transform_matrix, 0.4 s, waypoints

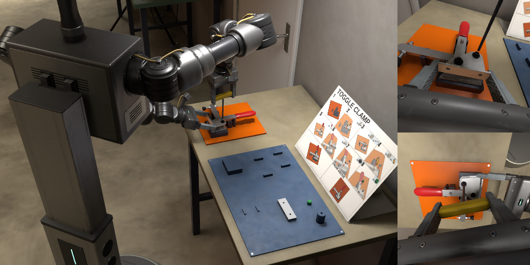R 543 -262 1043, 0 0 -100, -81 58 0, 79. L 528 -210 923, 58 -70 -40, -77 -64 0, 85. Camera -900 -823 2086, 71 33 -62, 41 -91 -2
right matrix: -0.583 -0.812 0.003 0.543 -0.812 0.583 -0.001 -0.262 -0.001 -0.003 -1.000 1.043; gripper: 0.079
left matrix: 0.256 -0.770 0.584 0.528 -0.313 -0.638 -0.704 -0.210 0.915 -0.003 -0.404 0.923; gripper: 0.085

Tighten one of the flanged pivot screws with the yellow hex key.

right matrix: 0.246 -0.969 0.007 0.543 -0.969 -0.246 0.000 -0.261 0.002 -0.007 -1.000 1.043; gripper: 0.060
left matrix: 0.258 -0.769 0.586 0.528 -0.313 -0.640 -0.702 -0.209 0.914 -0.002 -0.405 0.923; gripper: 0.080
